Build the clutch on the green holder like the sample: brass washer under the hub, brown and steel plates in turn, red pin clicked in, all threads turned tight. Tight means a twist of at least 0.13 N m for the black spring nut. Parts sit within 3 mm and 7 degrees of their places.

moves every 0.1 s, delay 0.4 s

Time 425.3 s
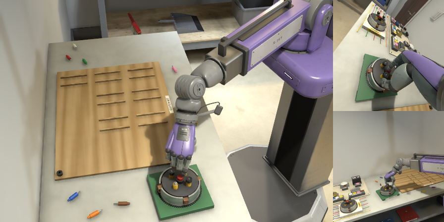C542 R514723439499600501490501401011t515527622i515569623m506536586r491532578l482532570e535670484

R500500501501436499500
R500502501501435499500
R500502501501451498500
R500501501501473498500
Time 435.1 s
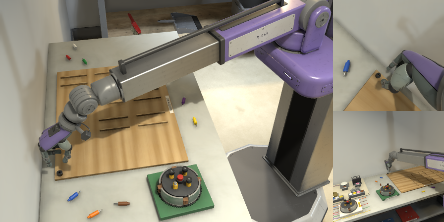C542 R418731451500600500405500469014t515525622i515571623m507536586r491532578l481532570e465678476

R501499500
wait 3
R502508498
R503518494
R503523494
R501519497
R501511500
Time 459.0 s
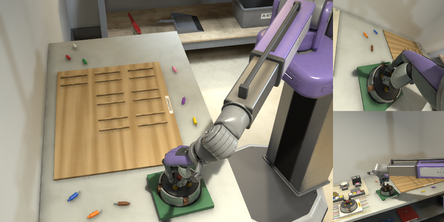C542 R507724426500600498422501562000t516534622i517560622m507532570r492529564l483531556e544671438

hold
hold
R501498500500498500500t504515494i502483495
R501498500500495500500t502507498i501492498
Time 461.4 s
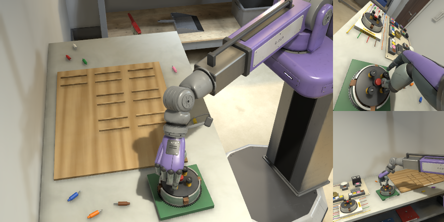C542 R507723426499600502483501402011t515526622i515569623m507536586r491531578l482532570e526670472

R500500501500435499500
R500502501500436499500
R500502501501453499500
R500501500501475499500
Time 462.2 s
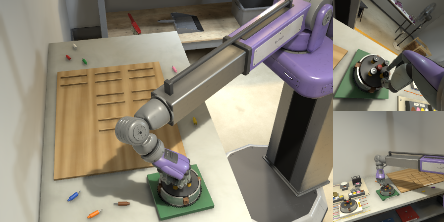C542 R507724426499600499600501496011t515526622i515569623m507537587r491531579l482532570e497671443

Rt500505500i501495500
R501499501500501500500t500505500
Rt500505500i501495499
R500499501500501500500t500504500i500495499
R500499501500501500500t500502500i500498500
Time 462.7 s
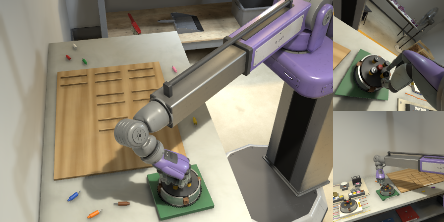C542 R507724426500600500600500498011t515527622i515568623m507537587r491531579l482532570e496672441

R500499501500502500500t500502499i499503501
R501499502500502500500t501509496i501496499m500499498r500500497l501500498
R501499502500504500500t502516494i502488497m500498496r501499496l502499496
R501498501500507500500t501512496i501491498m500498496r500499496
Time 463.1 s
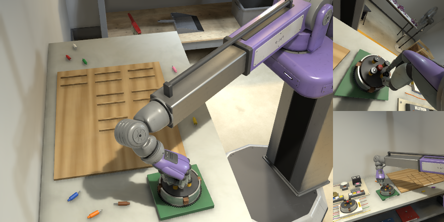C542 R507724426500600500600500497002t515532622i516562622m507537587r491531579l482532570e497672441

R501498501500515500500t502513495i501491498m500498496r500499496l502499496
R501498501500524500500t503514494i502489497m500498496r500499496l501499496
R501499502499539500500t503515494m500498496r500499496l501499496
R501499501499553500500t503516494i502488497m500499496r500499496l501499496
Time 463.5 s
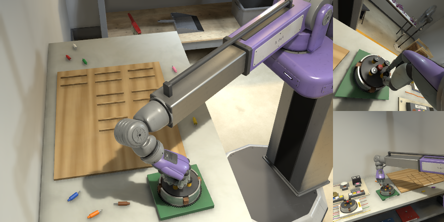C542 R507724426500600500600500495001t515534621i516562622m507536586r491531577l482532569e496672442

R501498502499561500500m500499496r500499496l501500497
R501498502500563500500m500499496r500499496l501500497
R502498501500564501500m500499496r500499496
R502498501499564501500m500499496r500499496l500500498
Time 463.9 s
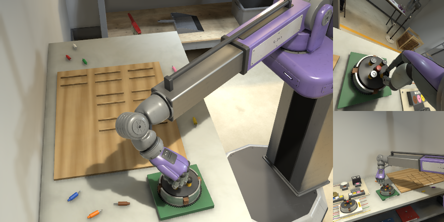C542 R506724426500600501593500464000t515534621i517561622m507533580r492530572l483530563e498672450

R502498501499564501500
R501498501499563501500m500500497r500500497l500501499
R501498500500561502500
R502498500500560502500
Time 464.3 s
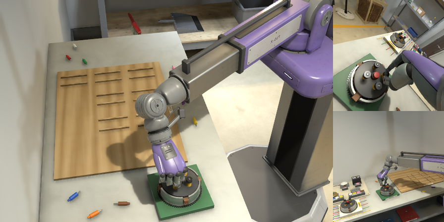C542 R506724426501600501546501411000t514535621i516562622m507532576r492528569l484530559e511672467

R501498500500559502500t504515494m500501498r500501498
R501498500499560502500
R500498500500562502500t505518493i502484495r500501498
R500498500500563501500
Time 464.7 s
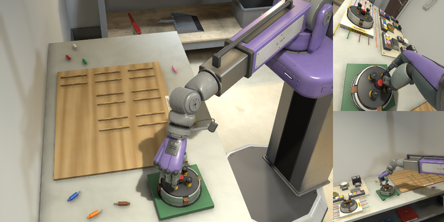C542 R507724427502600501454502411000t514535621i516562622m507532571r492528566l483531557e532671471

R500498500501563501500
R500498500501564501500
R500498500501564501500
R499498500501564500500
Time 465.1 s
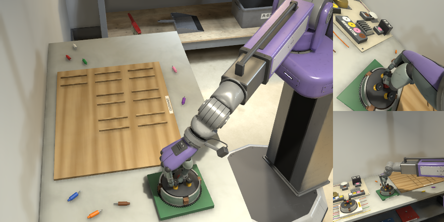C542 R507724427501600499404501472000t515536621i516562622m507533570r492529565l483531556e546671459

R499498500501564500500
R499498500501563499500
R500497501502548499500
R500497501502524499500
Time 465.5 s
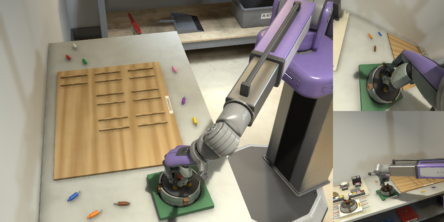C542 R507724426500600499415501553000t516536621i516562622m507533570r492529565l483531556e545672438

R500498501501507500500
hold
Rt502517494r500500498
Rt501511496i501489497r500500499
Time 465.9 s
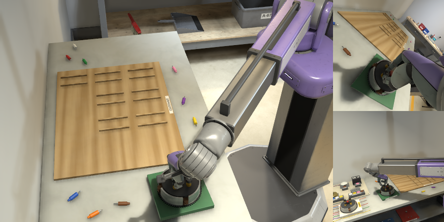C542 R507724426499600499478501598000t516536621i516562622m507533570r492529565l483531556e530672422

R500498502500498500500t500503499i500497499
R500497502500493500500t500500499i500501500r500500501l500500501
R500496501500485500500t500499500r499500500l499500500
R501496501500474500500i500501500r500500499l500500499
R501496501499458500500t501500500i500501500r500500499l501500500
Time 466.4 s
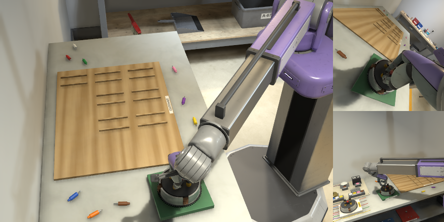C542 R507724426499600500484500599000t516536621i516562622m507533570r492529564l483531556e528672421

R501497502499445500500t500498499i500502500l501500500
R501497502500438500500i500502500
R501498502500436500500t500499500
R501499501499435501500t500496501i500502501m500500503r500500503l500500505
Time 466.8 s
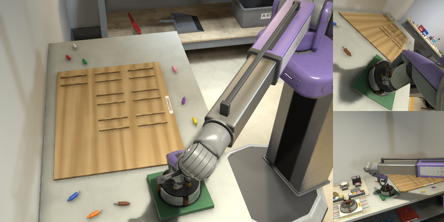C542 R507723426500600500466500594000t516534622i516564622m507533570r492529565l483531556e532671423

R501499502499435501500t500495501i500502501m500502511r499501506
R501499501499435500500t499495500m500501508l499500509
R500498502499436500500t499497500i499500500m500500508l499500505
R499498502498438500500i499500500m499502508r500501503l499501508
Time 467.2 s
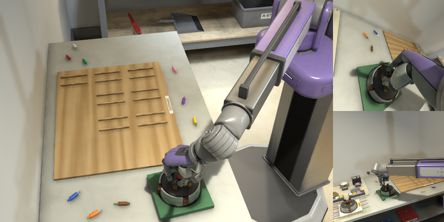C542 R507723426501600501410501543002t516532621i516566622m507533570r492529565l483531556e545670439

R499498502498441500500m500501503r500501503
R499499501498441500500m500501503r500501503l500502506
R499499500498440499500m500501503r500501503l501501502
R499498501498438499500r500501503l501501502
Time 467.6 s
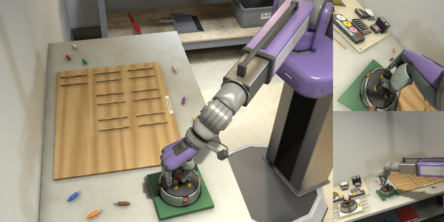C542 R507723426501600502409502458009t515527622i516568623m507533579r491530571l482531563e545670461

R499498501499436499500m500502502
R500498501499436498500
R500498500499435498500i500501500
R500498500499435498500
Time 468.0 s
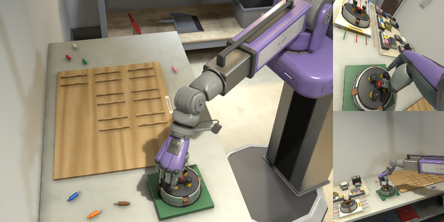C542 R507723426500600502467501406010t515526622i515568623m507535584r492531576l481532569e530670471

R500499501500435498500
R500501501501435499500
R500502501501438499500
R500501501501458499500
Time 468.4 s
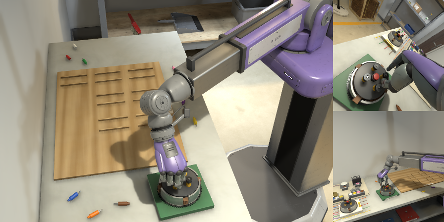C542 R507723426499600501550501413011t515526622i515568623m507536586r492532578l482532570e509671465

R500500501501480498500
hold
hold
hold
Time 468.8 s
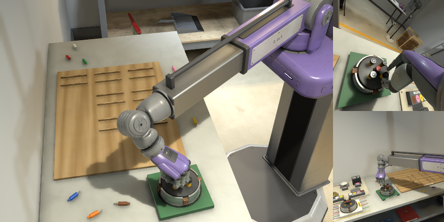C542 R507724426499600500598501481011t515526622i515569623m507537586r492532578l482532570e497671446

Rt500503500i501495499
R501499501500501501500t500504500i501493499
Rt500504500i501495499
Rt500504500i500501500
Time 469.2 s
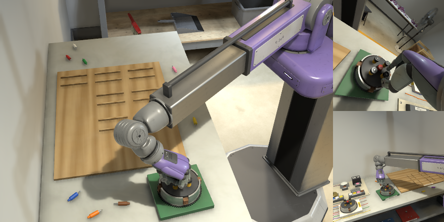C542 R507724426501600500600499498011t515526622i515569623m507537587r492532578l482532570e496672441

Rt500504500
R500498501500501500500t500504500
R501498501500502500500t500499500
R501499501500503500500
R501499501500505500500
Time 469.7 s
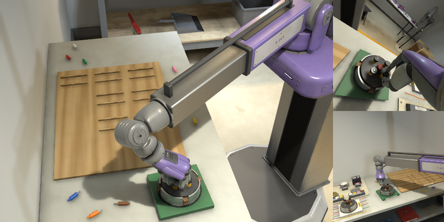C542 R507724426500600500600500497005t515530622i516563622m507537587r492532578l482532570e497672441

R500499501500507500500i499502501
R500499501499514500500t500507498i500499500m500499499r500499499
R500499502499523500500t501514495i501491498m500498496r500499496l501499497
R501499502499539500500t502519493i503484496m500498496l502499496
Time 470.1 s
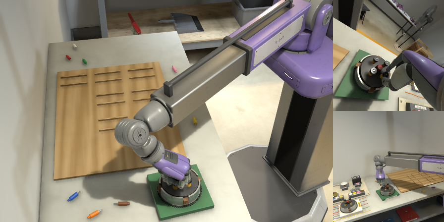C542 R507724426500600501600500494006t515530622i516565622m507537587r492532578l482532570e497672441

R502498502500553500500i502487497m500498496r500499496
R502498502500561500500i502489497m500498496r500499496l502500496
R501498502499563500500t505516494i501491497m500498496r500499496l501499496
R501498501499564501500i501490497m500499496r500499496l501499496
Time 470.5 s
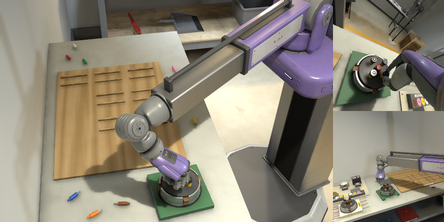C542 R506724426500600500596500471000t514534621i516562622m507535584r492531576l482532568e497672446

R502498501499564501500t506516494m500499496r500499496l501499496
R502498501499564501500m500499496r500499496l501500497
R502498501499563501500m500499496r500499496l500500497
R502498500499561501500m500499496r500499496
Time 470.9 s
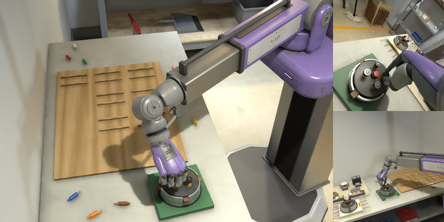C542 R506724426501600501545501411000t512535621i517561622m507533579r492530572l483531563e507672464

R502498500500560501500m500500496r500500496l500501498
R501498500500559502500
R501498499500560502500
R500498499500561502500i502488497m500501498r499500497
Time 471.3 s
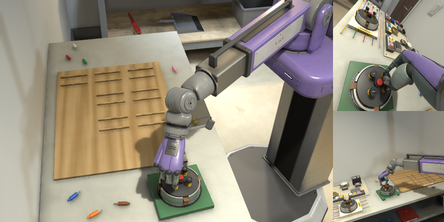C542 R507724427502600501463501407000t513535621i516562622m507532575r492529568l483530559e527671472

R500498500501563501500
R499498500501564501500
R499498500501564501500
R499498500501564501500
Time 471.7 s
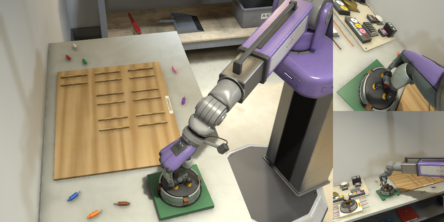C542 R507724427502600500412501452000t514536621i516562622m507532572r492529565l483531557e544671463

R500498500501564500500
R500498500501564500500
R500498501501563499500
R500497501502547499500
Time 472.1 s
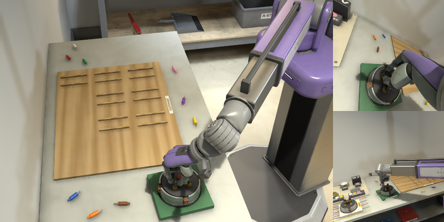C542 R507724426501600499406501534000t514536621i516562622m507533570r492529564l483531556e546671443

R500497501502524499500
hold
Rt504511497i501490498
Rt503506498i500496499l501500500
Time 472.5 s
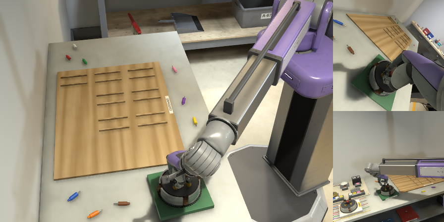C542 R507724426499600498473501596000t515536621i517563622m507533570r492529564l483531556e534672424

Rt502505499i499497499r500500499l501500501
hold
R500498501500499500500t500502499i500498500l500500501
R500499501500497500500t500501500i501500500r499500500l499500500
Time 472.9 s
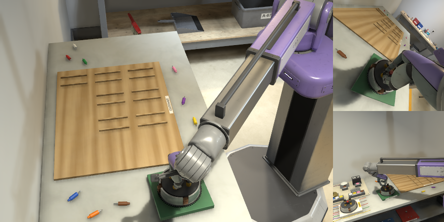C542 R507724426500600500484500599000t516536621i516563622m507533570r492529564l483531556e528672421

R500498502500490500500t500500499i501500500r499500500l500501500
R500497502500481500500t500499500i501500500r500500499l501500500
R501496501499466500500i500501500r501500500l501500500
R501496501499451500500t500498500i500502500
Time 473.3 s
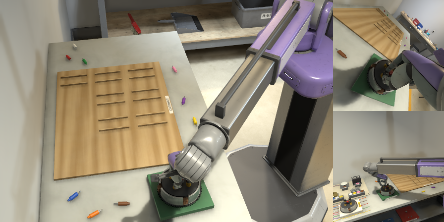C542 R507724426500600500483500599000t516535621i516564622m507533570r492529564l482531556e528672421

R501497502499440500500t500498500i500503500
R501498502500436501500
R501498502499435501500t500495500i499503500m500500506r499500504l500501504
R501498501499436501500t500495500m500501506r499501509l500500506
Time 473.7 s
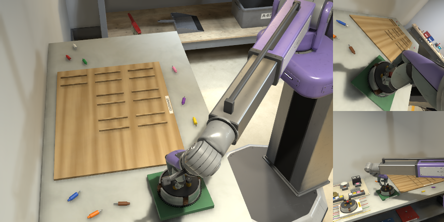C542 R507723426501600500452500588001t516534622i516565623m507533570r492529564l482531556e534671424

R500498501499436500500i499501500m500502508l500500507
R500499501499435500500m500501504l500500509
R500499502498437500500m500500507r500502506l500501509
R500498502498439500500m499502507r500501503l500500505
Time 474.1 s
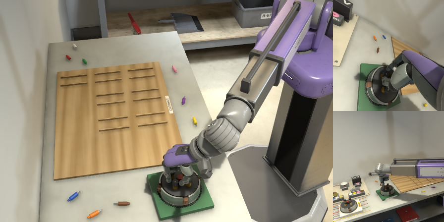C542 R507723426501600501405501532004t515531622i516568623m507533571r492529565l483531557e546670442

R499498502498440500500m499502507r500501503l500501502
R499498501498440500500l500501502
R499499501498439499500m500501502
R499498500498437499500
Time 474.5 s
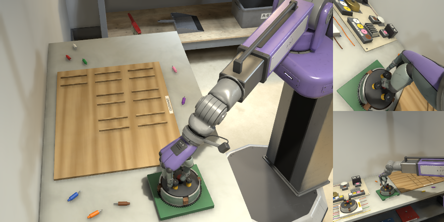C542 R507723426501600502419502441009t515527621i515569623m507534581r492531576l482531568e543670463

R499498500499436498500
R500498500499435498500
R500498501499436498500
R500498501500435499500
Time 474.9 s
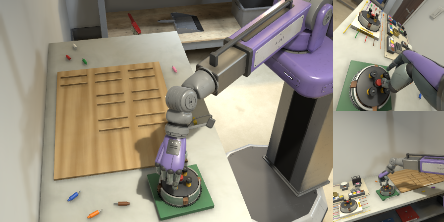C542 R507723426499600502487501401010t515527621i515569623m506536586r491531578l482532570e528670472

R499499501500435499500
R500502501501436499500
R500503501501447498500
R501501500501469498500
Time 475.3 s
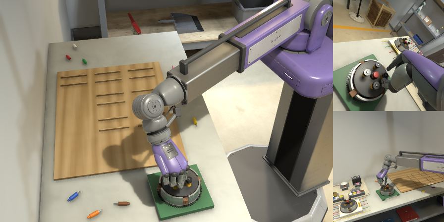C542 R507723426499600500567501426011t515527621i515569623m506536587r491531578l482532570e507671463

R500499501
hold
hold
Ri500497500
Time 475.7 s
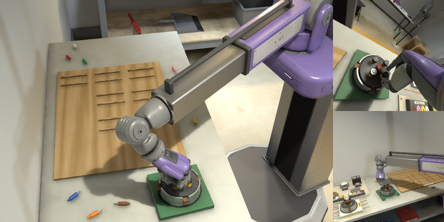C542 R507724426499600500600501494011t515527621i515569623m506536587r491531578l482532570e497671444

Rt500504500i501493499
R500499502500501501500
hold
R500498502500501500500t500503500i500501500
R501498501t499503500
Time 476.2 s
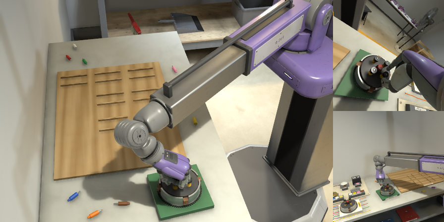C542 R507724426500600500600500498011t515527621i515569623m506536587r491531578l482532570e496672441

R501499501500502500500
R501499501500503500500t499499500i499501500
R500499501500505500500t500499500i499503500
R500499501500507500500t501507498i500499500m500499499r500500498l501500500
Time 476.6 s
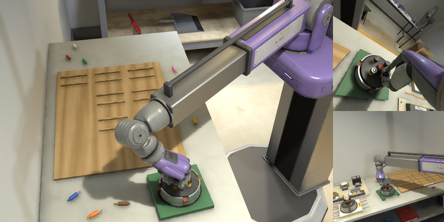C542 R507724426500600500600500497004t516531622i516563622m506536587r491531578l482532570e497672441

R500499501500514500500t502514496i502491499m500498496r500499496l501499497
R501498502500522500500t502518493i502485496l501499496
R501498502499531500500m500498496r500499496l501499496
R501498502499540500500t504518494i502485496m500498496r500499496l502499496
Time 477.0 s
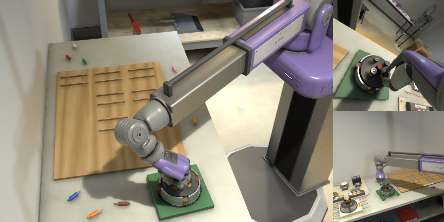C542 R507724426500600501600500493005t515531622i515565622m506536587r491531578l482532570e496672442

R502498502499549500500t505518494m500498496r500499496l501500496
R502498502500556500500m501499496r500499496l501500496
R502498502500558501500t506518493m501499496r500499496l501500496
R502499502500559501500m500499496r500499496l501500496
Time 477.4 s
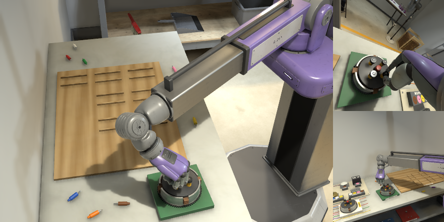C542 R506724426500600501594500467000t513535621i516562622m506534583r492530575l483531566e497672449

R502499502499559501500m500499496r500499496l500500497
R502499501499559501500t507518493m500499496r500499496l500500498
R502499501499559501500
R503498500499559501500t507518493m500500497r500500497
